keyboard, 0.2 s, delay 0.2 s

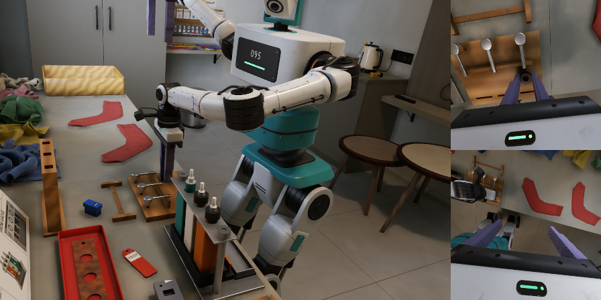R -197 167 1264, 0 100 0, -54 0 84, 128. L -126 551 1031, 0 100 0, -43 -1 90, 31. Base. Camera 1362, 4 40 92, 99 -10 0

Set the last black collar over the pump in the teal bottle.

L> r18 x31
